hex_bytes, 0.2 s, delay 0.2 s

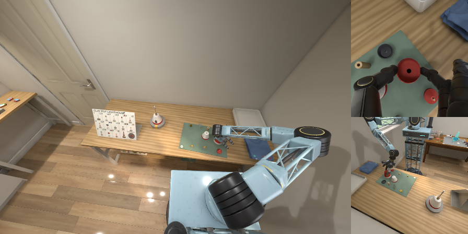R 431 998 555, 40 87 29, 60 -1 -80, 54, tips 0 -41 175, 30 112 167, 0 36 178, -30 109 170. Camera 1090, 0 78 63, 100 0 0

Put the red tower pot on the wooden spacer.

87E71F61588080372CBD88008008008007C1821800800800800800800
